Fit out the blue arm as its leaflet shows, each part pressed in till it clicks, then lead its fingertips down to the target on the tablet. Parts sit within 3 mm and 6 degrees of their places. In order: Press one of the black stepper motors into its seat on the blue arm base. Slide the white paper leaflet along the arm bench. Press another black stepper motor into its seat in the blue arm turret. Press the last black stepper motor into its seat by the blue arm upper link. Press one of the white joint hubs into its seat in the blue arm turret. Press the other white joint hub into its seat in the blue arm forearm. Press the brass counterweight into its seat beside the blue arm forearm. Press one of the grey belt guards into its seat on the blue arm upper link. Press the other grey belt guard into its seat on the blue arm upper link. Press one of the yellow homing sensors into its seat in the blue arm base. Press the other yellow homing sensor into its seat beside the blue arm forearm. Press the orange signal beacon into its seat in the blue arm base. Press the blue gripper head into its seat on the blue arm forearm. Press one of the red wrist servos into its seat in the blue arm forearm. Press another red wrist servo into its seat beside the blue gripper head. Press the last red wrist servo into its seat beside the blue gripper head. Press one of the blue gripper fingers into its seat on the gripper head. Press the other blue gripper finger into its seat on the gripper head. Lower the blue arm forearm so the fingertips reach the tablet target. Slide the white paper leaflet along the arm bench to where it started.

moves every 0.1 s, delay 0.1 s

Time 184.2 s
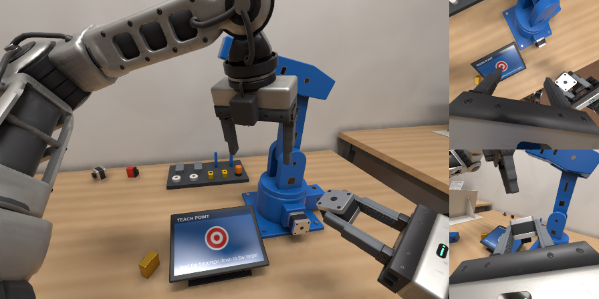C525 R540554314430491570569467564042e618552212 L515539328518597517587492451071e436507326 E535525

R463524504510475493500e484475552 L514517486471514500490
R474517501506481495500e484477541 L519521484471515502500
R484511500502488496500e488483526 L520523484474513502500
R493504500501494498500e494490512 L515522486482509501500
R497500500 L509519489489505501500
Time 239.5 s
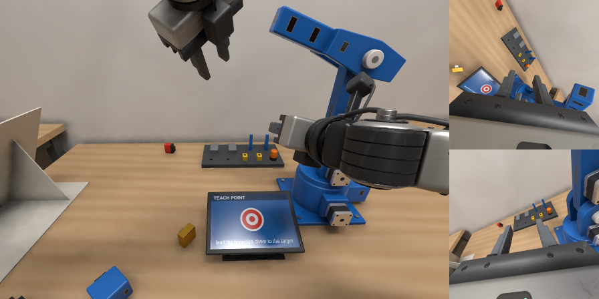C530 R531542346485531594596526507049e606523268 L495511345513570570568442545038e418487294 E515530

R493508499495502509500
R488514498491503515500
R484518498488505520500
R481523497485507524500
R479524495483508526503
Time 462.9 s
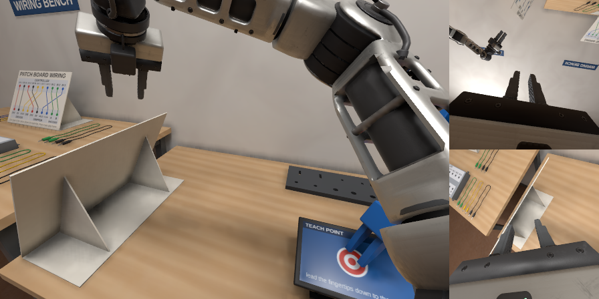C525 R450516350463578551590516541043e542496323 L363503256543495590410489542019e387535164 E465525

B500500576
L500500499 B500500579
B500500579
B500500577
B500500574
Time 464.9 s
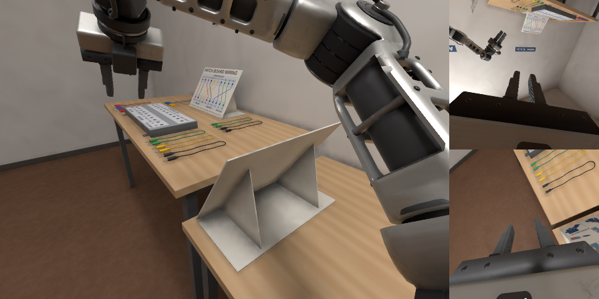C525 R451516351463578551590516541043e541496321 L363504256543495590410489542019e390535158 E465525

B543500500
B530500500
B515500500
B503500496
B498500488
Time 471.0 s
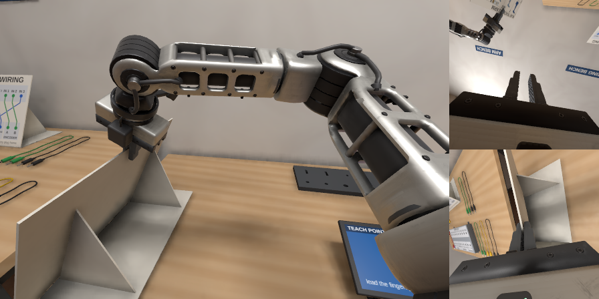C525 R448547346460582541586549486003e542508330 L363503256543495590410489542019e388535161 E465525

R499495499
hold
hold
R502491501500500501500
R504485503
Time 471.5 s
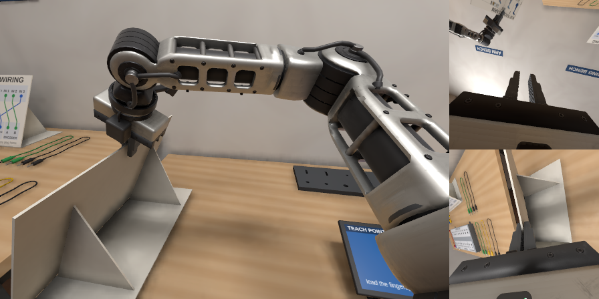C525 R448545346460582541586549486003e542508330 L363503256543495590410489542019e388535161 E465525

R509485507499497502500
R515491511498494502500
R520494514497491501500
R521496515497489500500
R523497516497485500500
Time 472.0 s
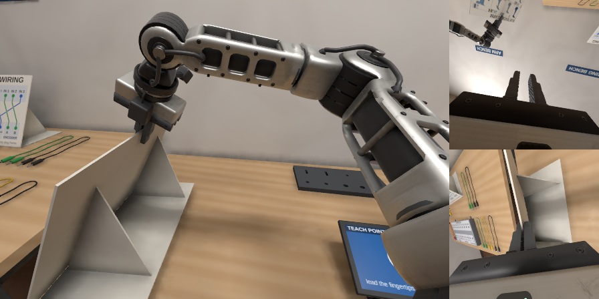C525 R455540351455583533587549493003e549509330 L363503256543495590410489542019e388535161 E465525

R526497518498481500500
R528497518498478501500
R528497518499477501500
R528497517500476501500
R526497515500474501500
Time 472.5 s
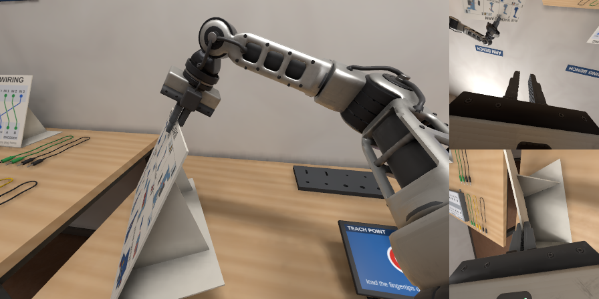C525 R468538359448584513584549521003e561517331 L363503256543495590410489542019e388535161 E465525

R525497513501473502500
R524497512502472503500
R524498511502471504500
R522499509502470504500e490499503
R517503505503473503500
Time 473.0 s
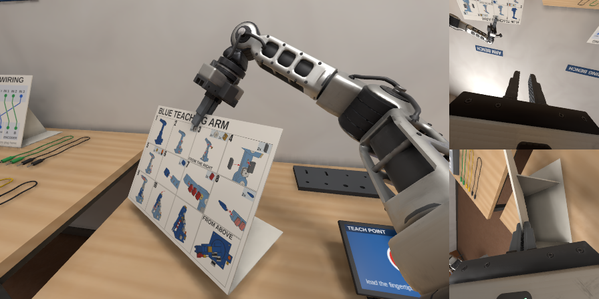C525 R483537367446582482557552564003e562522332 L363503256543495590410489542019e388535161 E465525

R513506503503478503500
R508512501502485503500
R505514500501491502500
R502509499500496500500
hold
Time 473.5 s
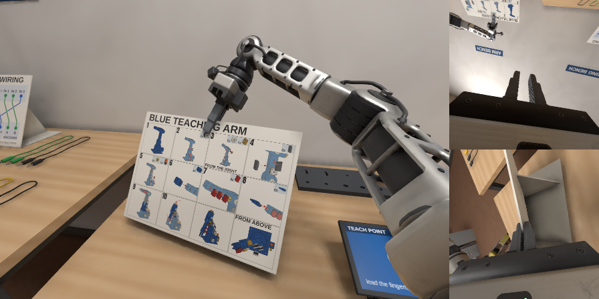C525 R488543368450581470532550580003e559523333 L363503256543495590410489542019e388535161 E465525

R500500500499500500500
hold
R500500500
R500504500
R500508500
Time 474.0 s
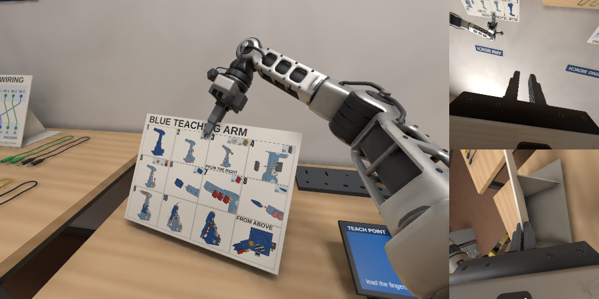C525 R488543368450581469532550580003e559524333 L363503256543495590410489542019e388535161 E465525

R501510500
R500509499
R500507499
R500504500
R500502500
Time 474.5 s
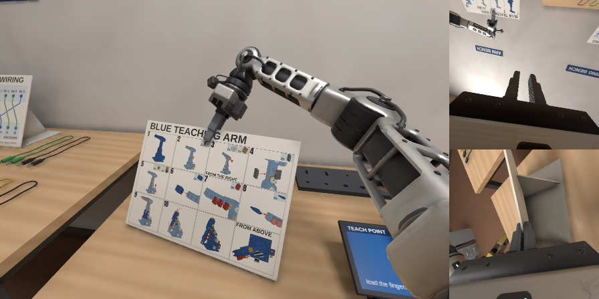C525 R488548368450581469532550580003e560526333 L363503256543495590410489542019e388535161 E465525

R500501500
hold
hold
R500500500500500500540
hold
hold
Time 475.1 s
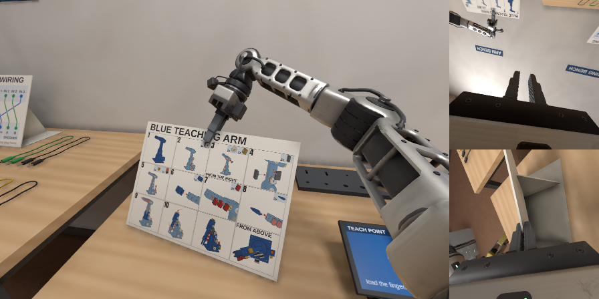C525 R488549368451581469532550580017e560526333 L363503256543495590410489542019e388535161 E465525

hold
R503497501
R507490504
R510483507
R512480507
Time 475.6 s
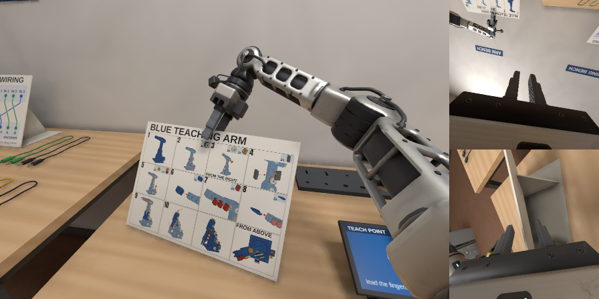C525 R489547369451581469532550580043e560525333 L363503256543495590410489542019e388535161 E465525

R513475503501499500500
R513469496502500501500
R513469484503500502500
R514477470
R514488465499500499500
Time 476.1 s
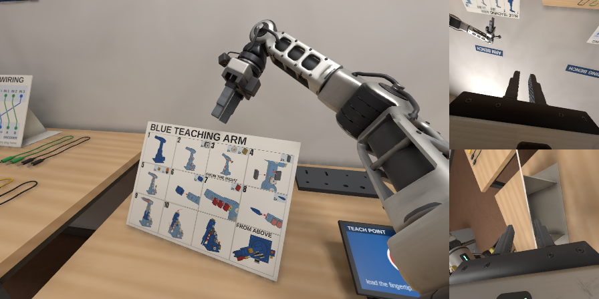C525 R496533368449581471531549582043e562520332 L363503256543495590410489542019e388535161 E465525

R511498470497499498500
R507503480
R503502491498499499500
hold
hold
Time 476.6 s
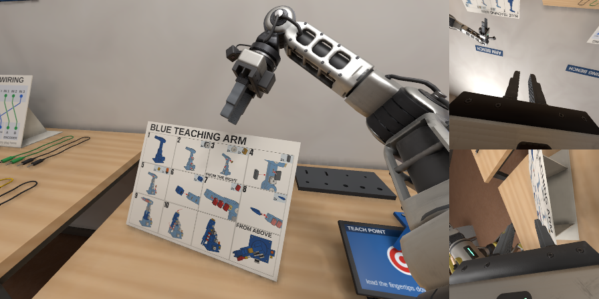C525 R501530355451581469532550581043e572522329 L363503256543495590410489542019e388535161 E465525

hold
hold
hold
hold
hold
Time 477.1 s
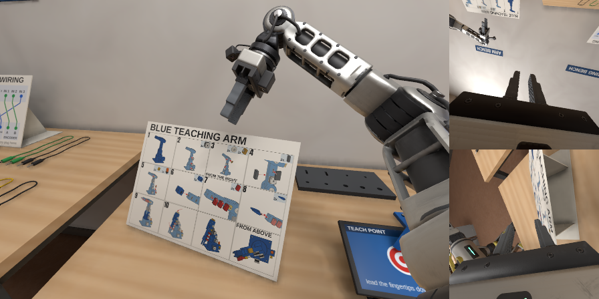C525 R501530355451581468531550581043e572522329 L363503256543495590410489542019e388535161 E465525

hold
hold
hold
hold
hold
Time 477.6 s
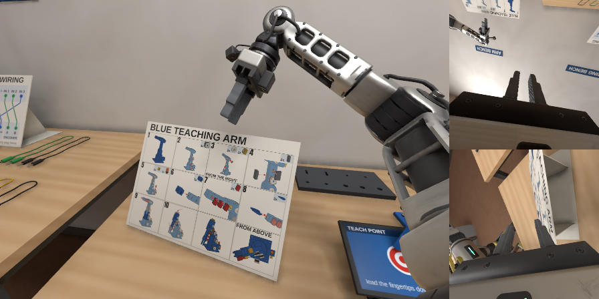C525 R501530355451581468531550581043e572522329 L363503256543495590410489542019e388535161 E465525

done
